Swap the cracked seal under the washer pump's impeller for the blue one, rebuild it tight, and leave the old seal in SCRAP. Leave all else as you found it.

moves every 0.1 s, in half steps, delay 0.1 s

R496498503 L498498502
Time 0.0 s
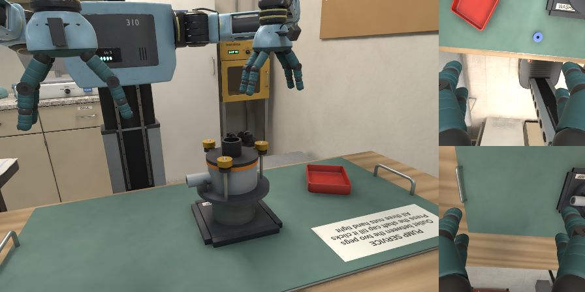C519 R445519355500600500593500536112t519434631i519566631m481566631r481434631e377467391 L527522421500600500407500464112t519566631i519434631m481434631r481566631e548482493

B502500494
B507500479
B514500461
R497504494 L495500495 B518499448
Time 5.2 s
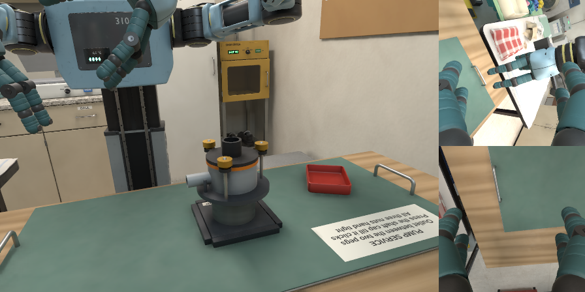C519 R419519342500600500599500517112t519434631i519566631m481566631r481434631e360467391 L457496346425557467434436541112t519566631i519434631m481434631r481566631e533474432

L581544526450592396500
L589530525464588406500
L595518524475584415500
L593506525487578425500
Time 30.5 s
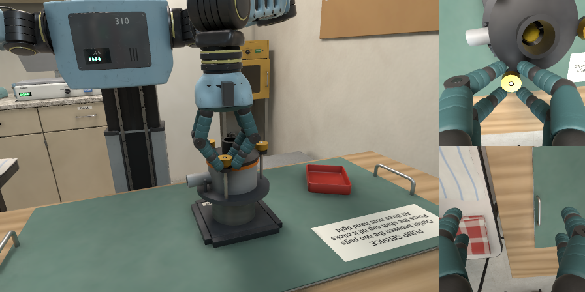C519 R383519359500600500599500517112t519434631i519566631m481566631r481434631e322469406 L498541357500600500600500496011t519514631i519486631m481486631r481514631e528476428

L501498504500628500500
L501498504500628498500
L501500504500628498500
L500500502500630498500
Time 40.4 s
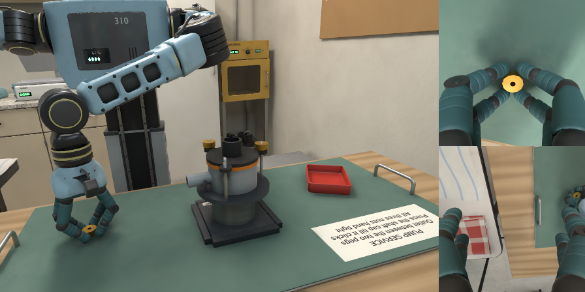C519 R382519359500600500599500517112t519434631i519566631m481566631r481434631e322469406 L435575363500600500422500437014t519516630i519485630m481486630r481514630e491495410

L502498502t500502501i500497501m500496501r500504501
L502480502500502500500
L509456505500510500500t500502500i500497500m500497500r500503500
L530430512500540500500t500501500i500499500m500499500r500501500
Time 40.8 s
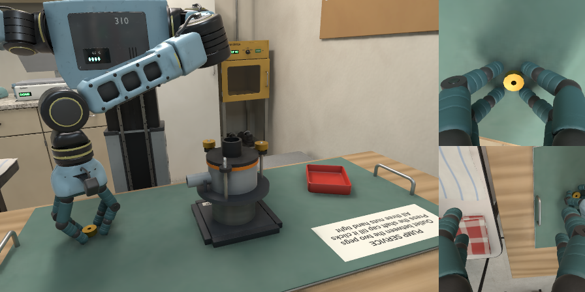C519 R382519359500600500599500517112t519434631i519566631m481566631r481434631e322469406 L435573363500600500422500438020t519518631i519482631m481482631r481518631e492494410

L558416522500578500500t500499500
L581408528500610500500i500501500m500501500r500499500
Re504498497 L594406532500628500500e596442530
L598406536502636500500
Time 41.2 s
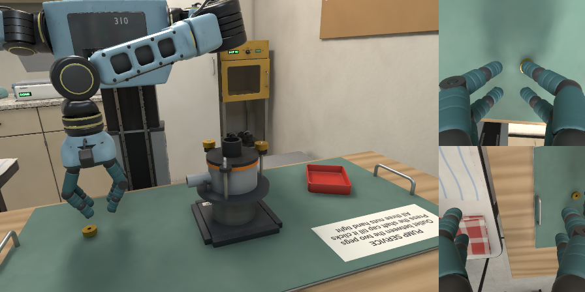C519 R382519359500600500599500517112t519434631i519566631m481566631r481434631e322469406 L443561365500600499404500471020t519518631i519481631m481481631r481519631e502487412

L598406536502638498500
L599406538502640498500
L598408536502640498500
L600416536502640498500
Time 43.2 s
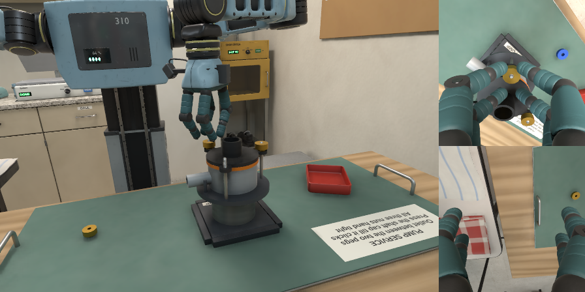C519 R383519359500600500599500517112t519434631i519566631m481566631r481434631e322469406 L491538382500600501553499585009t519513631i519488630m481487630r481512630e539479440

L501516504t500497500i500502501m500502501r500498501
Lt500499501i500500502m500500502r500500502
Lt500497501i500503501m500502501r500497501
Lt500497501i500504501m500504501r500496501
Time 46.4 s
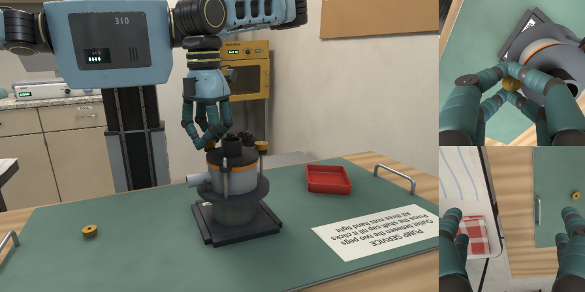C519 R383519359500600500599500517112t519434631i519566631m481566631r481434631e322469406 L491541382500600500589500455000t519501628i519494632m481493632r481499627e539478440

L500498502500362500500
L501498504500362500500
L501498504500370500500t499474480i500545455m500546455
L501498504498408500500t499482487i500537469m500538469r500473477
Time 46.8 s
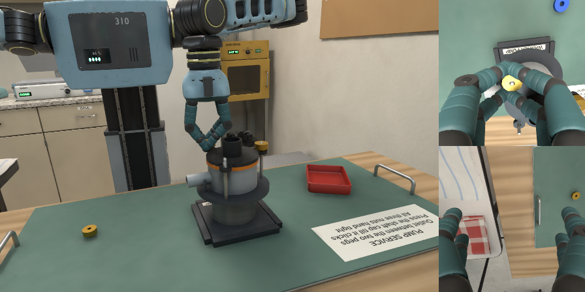C519 R383519359500600500599500517112t519434631i519566631m481566631r481434631e322469406 L491541382500600500594500535000t519501628i519493632m481491632r481499627e539477440

Lt499499498i500515490m500516489r500495496
Lt500512503i500495498m500498497r500515504
L505500503500496500500t500512503i500493499m500496498r500517505
Lt500510503m500497499
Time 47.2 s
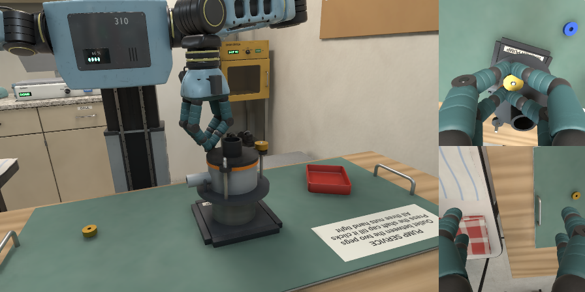C519 R382519359500600500599500517112t519434631i519566631m481566631r481434631e322469406 L491541381500600500584500554003t519509629i519491630m481488631r481504627e539477440

Lr500512505
Lr500505502
hold
Lr500500499
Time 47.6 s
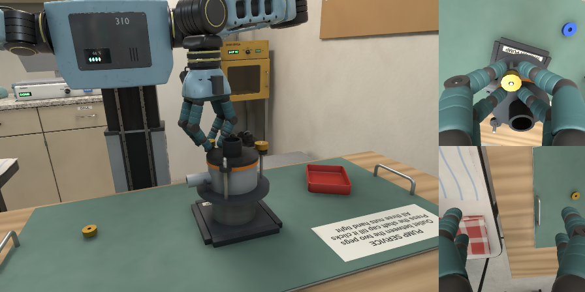C519 R383519359500600500599500517112t519434631i519566631m481566631r481434631e322469406 L491541382500600500584500554012t519514631i519486631m481486631r481515632e539477440

hold
hold
L500500502500548500500
L500500502500594500500
L500498502500628500500e497500496
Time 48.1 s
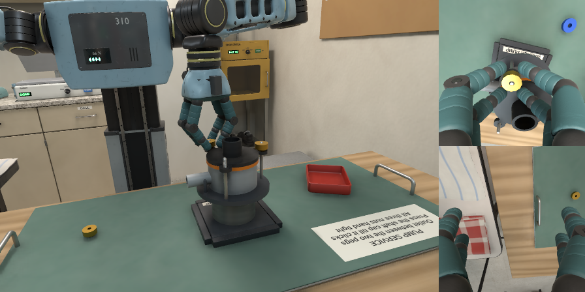C519 R383519359500600500599500517112t519434631i519566631m481566631r481434631e322469406 L491541382500600500595500532012t519514631i519486631m481486631r481514631e539478440

L498498502500634500500
L498498502500636500500
L498500502500638500500
L500500502500638500500e497500496
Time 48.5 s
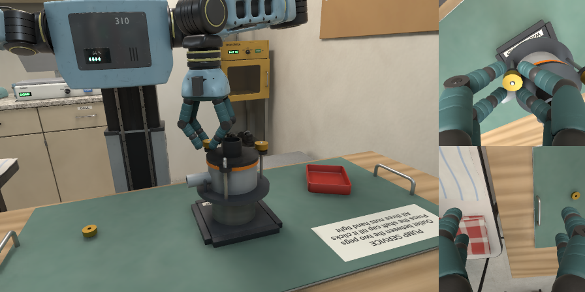C519 R383519359500600500599500517112t519434631i519566631m481566631r481434631e322469406 L491541382500600500588500453012t519514631i519486631m481486631r481514630e539478440

L500500502500638500500
L500498502500638500500
L501498504498638500500
L501498504498638500500
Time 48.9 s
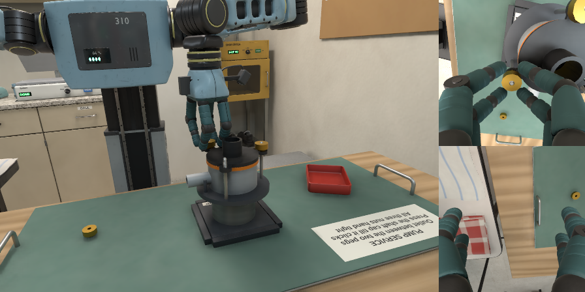C519 R383519359500600500599500517112t519434631i519566631m481566631r481434631e322469406 L491541382499600500524500403011t519514631i519486631m481486631r481514630e539478440

L500500502498638498500e497502496
L500500502500636498500
L500500502500636498500
L500498502500638500500
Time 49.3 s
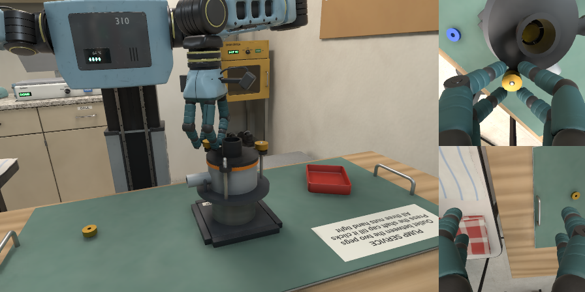C519 R383519359500600500599500517112t519434631i519566631m481566631r481434631e322469406 L491541382500600500445500417012t519514631i519486631m481486631r481514630e539479440

L500498502500638500500e497500496
L498498502500638500500
L498500502500638500500
L498500502500638500500
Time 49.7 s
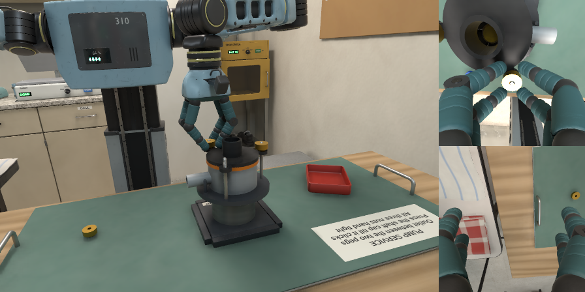C519 R383519359500600500599500517112t519434631i519566631m481566631r481434631e322469406 L491541382500600500401500485012t519514631i519486631m481486631r481514630e539479440

L500500502500638500500e500496500
L500500502500638500500
L500498502500638500500t500496500i500504500m500504500r500496500
L500498502500636500500
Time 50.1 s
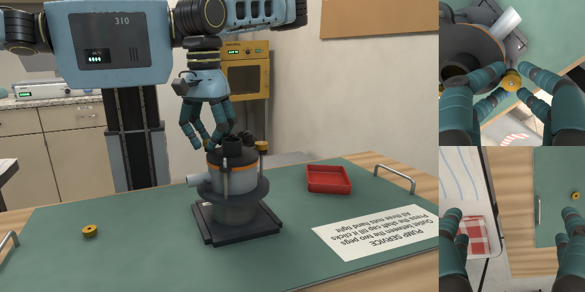C519 R383519359500600500599500517112t519434631i519566631m481566631r481434631e322469406 L491541382500600500423500564011t519514631i519487631m481487631r481514631e539479440

L500498502500636500500t500495500i500504500
L500500502500638500500t500495500i500504500m500504500r500496500
L500500502500638500500t500495500i500504500m500504500
L500500502500638500500t500495500i500504500m500504500r500496500e500498500
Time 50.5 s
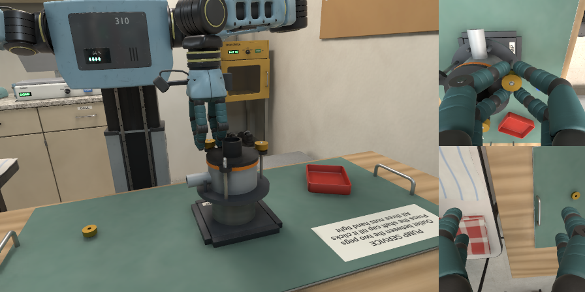C519 R383519359500600500599500517112t519434631i519566631m481566631r481434631e322469406 L491541382500600500495500600000t519507631i519492631m481492631r481509631e540480440

L498498502500630500500i500504500m500504500r500496500
L498498502500592500500i500504500
L500498502500540500500t500493497i500511495m500510496r500491496
L500500502500468500500t500479487i500530480m500529481r500471481
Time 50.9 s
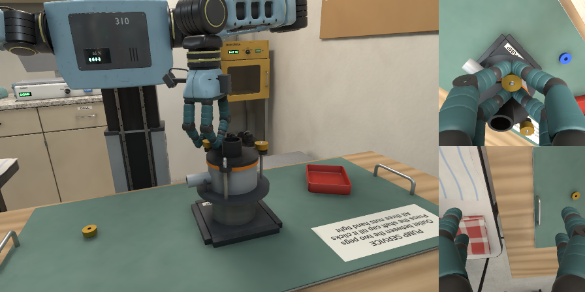C519 R383519359500600500599500517112t519434631i519566631m481566631r481434631e322469406 L491541382500600500552500585000t519505631i519493632m481494631r481507631e540480441

L500500502500412500500t500474483i500537472m500535473r500464473
L498498502500376500500t500478486i500532477m500530478r500469479
L498498502500366500500t499476484i500536472m500534473r500466474e497494496
L500498502500362500500t499473481i500539467m500537468r500463469
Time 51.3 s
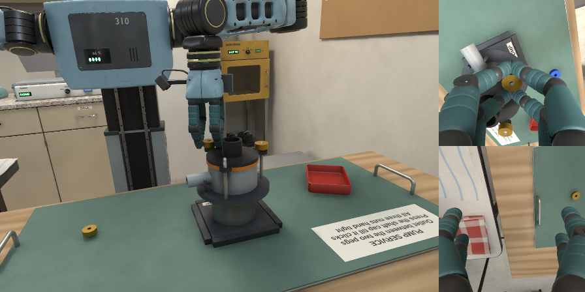C519 R383519359500600500599500517112t519434631i519566631m481566631r481434631e322469406 L491541382500600500493500600000t519504630i519494631m481495630r481505630e539480440

L499498504500362500500t500471478i500542462m500540463r500460464
L500498502500362500500t500470476i500543457m500541458r500459459
L500498502498362500500r500460460
L500498502498362500500e498492498
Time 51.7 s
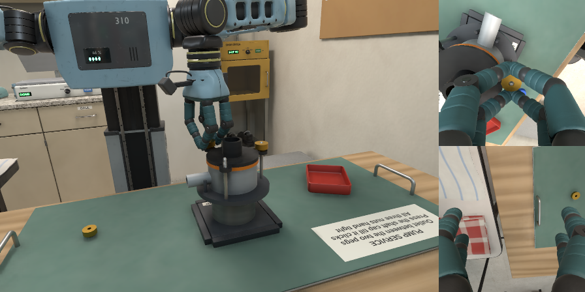C519 R383519359500600500599500517112t519434631i519566631m481566631r481434631e322468406 L491541382500600501421500562000t519502629i519495631m481497630r481503629e539480440

L500498502500362500500
L500498502500362500500
L500498502500362500500i500544456
L500498502500362500500
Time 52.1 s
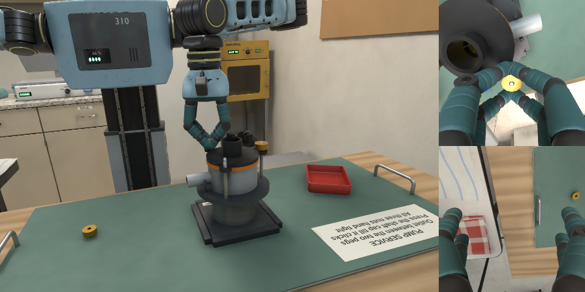C519 R383519359500600500599500517112t519434631i519566631m481566631r481434631e322469406 L491541382500600500401500483000t519502629i519494631m481496630r481503629e539479440

L500498502500364500500
L500498502500362500500i500545455e497498496
L500498502500362500500
L501498504500362500500
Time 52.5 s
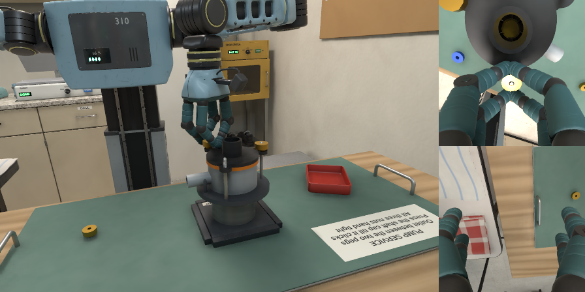C519 R383519359500600500599500517112t519434631i519566631m481566631r481434631e322469406 L491541381500600500446500416000t519502629i519494631m481496630r481503629e539479440

L501498504500362500500e498492498
L501498504500362500500
L498498502500362500500m500543457
L498498502500364500500
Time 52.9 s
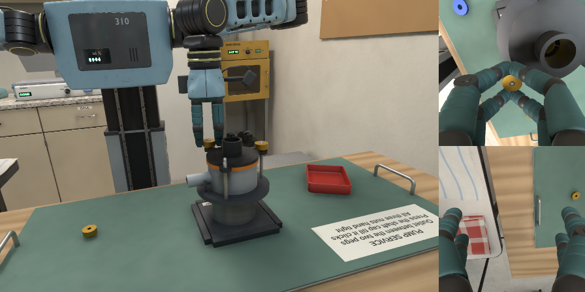C519 R382519359500600500599500517112t519434631i519566631m481566631r481434631e322469406 L491541382500600500526500404000t519502629i519494631m481495631r481503629e539478441

L500500502500364500500
L500500502500362500500
L500500502500362500500e497496496
L500498502500362500500
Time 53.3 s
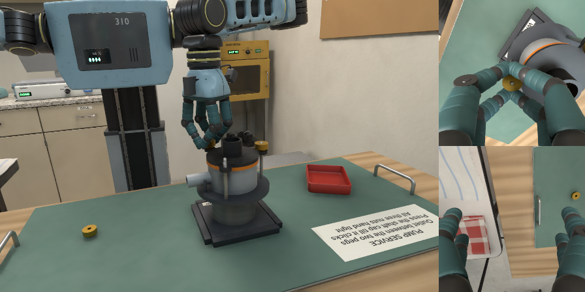C519 R383519359500600500599500517112t519434631i519566631m481566631r481434631e322469406 L491541382500600500584500445000t519502629i519494631m481494631r481503629e539478441

L500498502500362500500
L500500502500362500500
L500500502500370500500t499471477i500545456r500461462e500494500
L501498504500408500500t499479485i500537470m500536471r500469475
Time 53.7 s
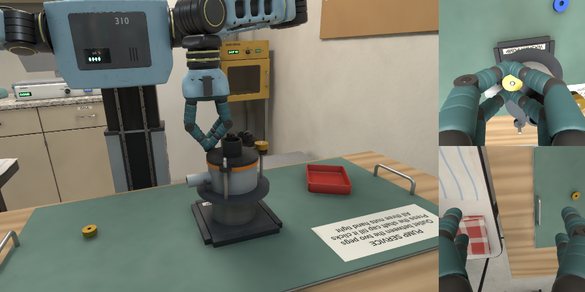C519 R383519359500600500599500517112t519434631i519566631m481566631r481434631e322469406 L491541381500600500594499534000t519502629i519494631m481494631r481503629e539477440

L501498504t500497497i500514491m500513491r500490494
Lt500510502i500495499m500494500r500509502
Lt500511502i500492500m500492500r500511502
L501498504498500500500
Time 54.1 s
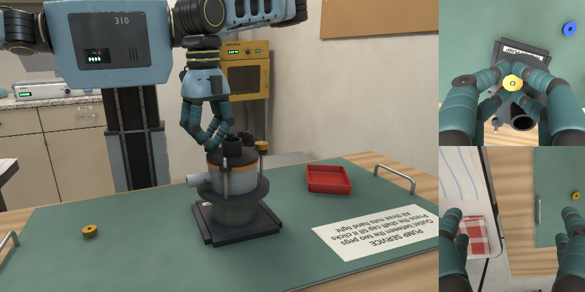C519 R382519359500600500599500517112t519434631i519566631m481566631r481434631e322468406 L491541382501600501585499553002t519510630i519491630m481490631r481508630e539477440

Lr500507501
Li500498500
Lr500501500
hold
L500500502
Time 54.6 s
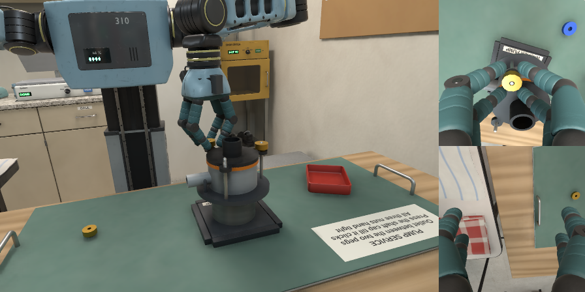C519 R383519359500600500599500517112t519434631i519566631m481566631r481434631e322468406 L491541382500600500585500553012t519514631i519486631m481486631r481514631e539477440

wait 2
L500500502500546500500
L500498502500592500500
L500498502500626500500
L498498502500636500500
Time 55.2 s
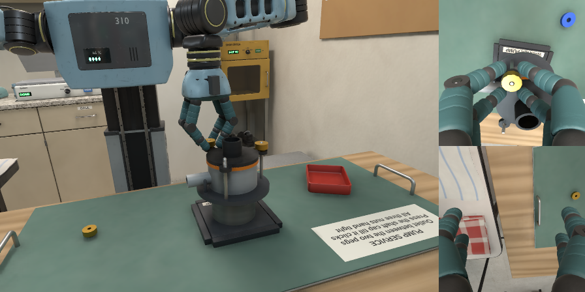C519 R383519359500600500599500517112t519434631i519566631m481566631r481434631e322468406 L491541382500600500597500523012t519514631i519486631m481486631r481514631e539477441

L498500502500638500500e497500496
L498500502500638500500
L500500502500638498500
L500498502500638498500
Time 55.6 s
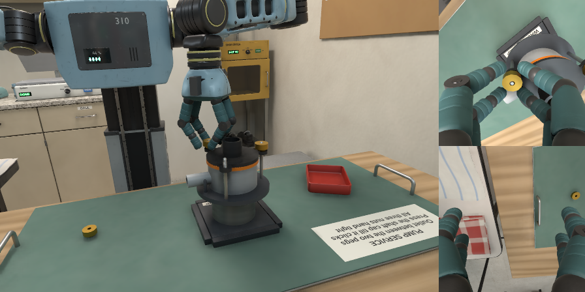C519 R383519359500600500599500517112t519434631i519566631m481566631r481434631e322469406 L491541382500600500582500443012t519514631i519486631m481486631r481514631e539478441

L500498502500638500500
L500498502500638500500e497500496
L501500504500638500500
L500500502500638500500
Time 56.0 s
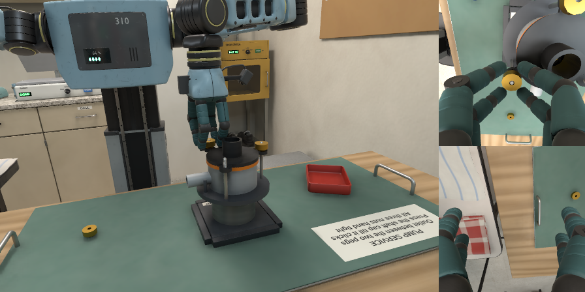C519 R383519359500600500599500517112t519434631i519566631m481566631r481434631e322469406 L491541382500600500513500401012t519514631i519486631m481486631r481514631e539478440

L500500502500636500500
L500498502498636500500
L498498502498638500500e500498500
L498500502498638500500
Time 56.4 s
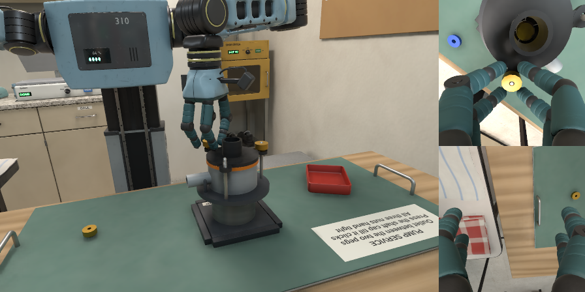C519 R383519359500600500599500517112t519434631i519566631m481566631r481434631e322469406 L491541382500600500436500423012t519514631i519486631m481486631r481514631e540479441

L498500502500638500500
L500500502500638498500
L500498502500638498500
L500498502500638500500e500496500
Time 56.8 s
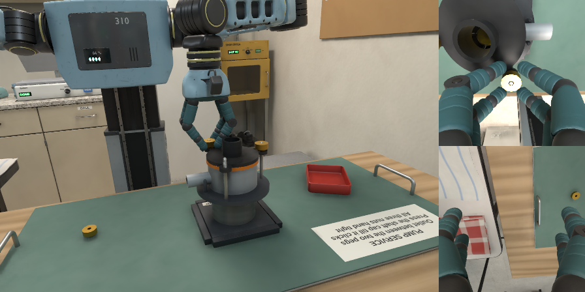C519 R383519359500600500599500517112t519434631i519566631m481566631r481434631e322469406 L491541382500600500400500497012t519514631i519486631m481486631r481514631e539479440

L500498502500638500500
L500500502500636500500t500495500i500505500m500505500r500495500
L500500502500636500500
L500500502500638500500t500495500i500505500m500505500r500495500
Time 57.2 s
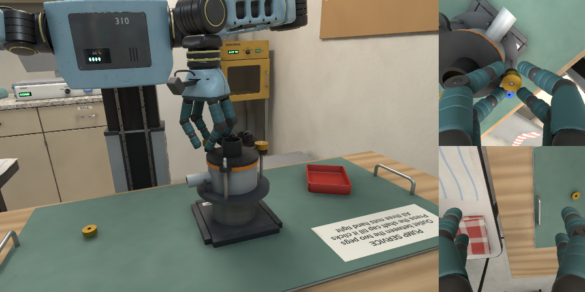C519 R383519359500600500599500517112t519434631i519566631m481566631r481434631e322469406 L491541382500600500430500572008t519512631i519488631m481487631r481512631e539479440

L500498502500638500500t500495500i500505500m500505500r500495500
L500498502500638500500t500495500i500505500m500505500r500495500e500496500
L498498502500638500500i500505500m500505500r500495500
L498498502500630500500t500490495i500516493m500515493r500485493
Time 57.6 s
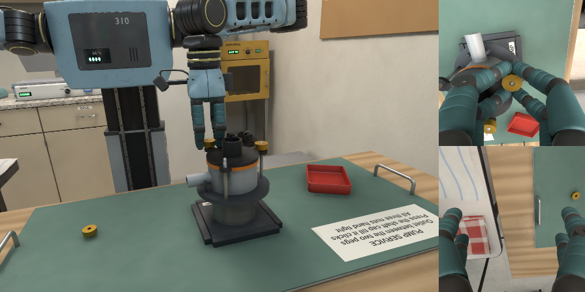C519 R383519359500600500599500517112t519434631i519566631m481566631r481434631e322469406 L491541382500600500506500600000t519506631i519492632m481493631r481507631e539479441

L501500504500592500500t500477485i500534476m500533476r500467476
L500500502500540500500t500467474i500545456m500544457r500456457
L498498502500468500500i500545455m500544456r500456456
L498498502500412500500t499473480i500541463m500539465r500460465
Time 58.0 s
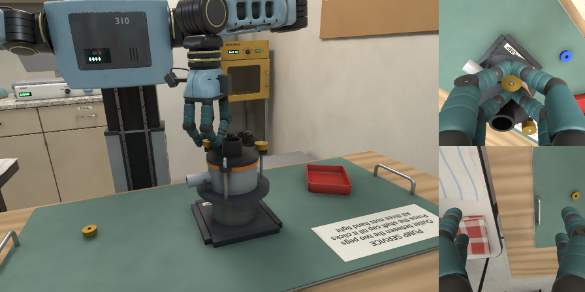C519 R383519359500600500599500517112t519434631i519566631m481566631r481434631e322469406 L491541382500600500552500586000t519503629i519494631m481496630r481505630e540480441

L498498502500376500500t499476484i500538469m500536471r500463471
L500498502500366500500t499476483i500540464m500538466r500461466e497498496
L500498502500362500500t500473480i500544458m500540461r500459461
L500498502500362500500t500472479i500545455m500542458r500458458
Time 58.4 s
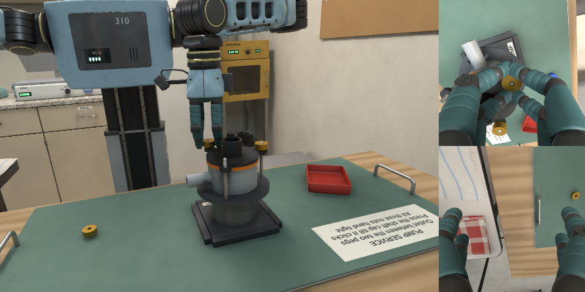C519 R383519359500600500599500517112t519434631i519566631m481566631r481434631e322468406 L491541382500600500483500599000t519501628i519494632m481497630r481504630e539480440

L498498502500362500500i500545454e500494500
L498498502500362500500
L498498502500362500500
L500498502500362500500
